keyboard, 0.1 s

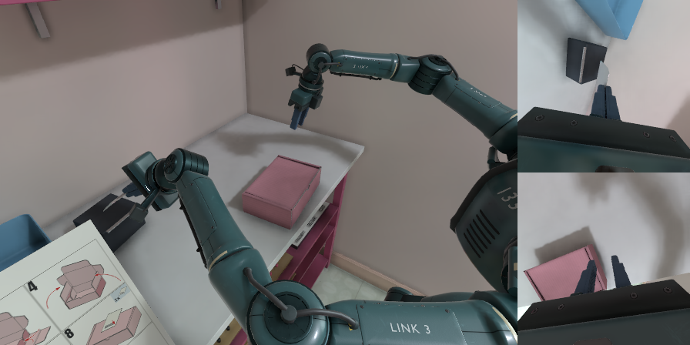R 113 400 820, -20 97 14, 62 1 79, 28. L -293 392 485, -77 52 37, -48 -85 21, 0. Base. Camera 1359, -1 58 81, 100 2 0

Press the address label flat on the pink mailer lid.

R> a2 s8 k2 e5 l2 x4 L> d17 w7
